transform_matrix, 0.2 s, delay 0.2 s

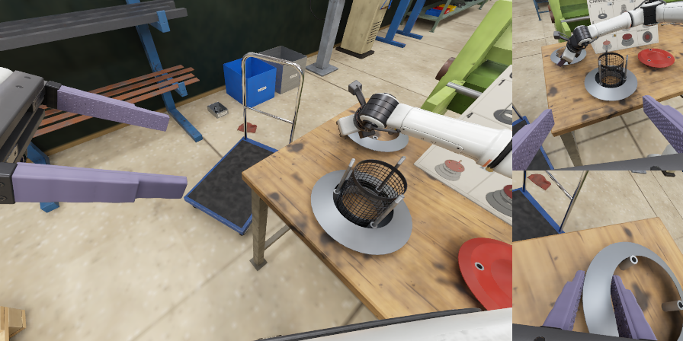R 668 -406 31, 64 -30 -71, -5 -94 34, 38. L 348 79 298, 21 -83 -52, -95 -29 8, 128. Base. Camera 147 -10 476, 64 -8 -76, -13 -99 0
right matrix: 0.767 -0.055 0.639 0.668 0.181 -0.937 -0.298 -0.406 0.615 0.344 -0.709 0.031; gripper: 0.038
left matrix: 0.215 -0.955 0.205 0.348 -0.483 -0.287 -0.827 0.079 0.849 0.079 -0.523 0.298; gripper: 0.128
base: 0.000 0.000 0.000

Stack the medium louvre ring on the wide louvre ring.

right matrix: 0.768 -0.046 0.639 0.669 0.183 -0.940 -0.288 -0.405 0.614 0.338 -0.713 0.052; gripper: 0.032
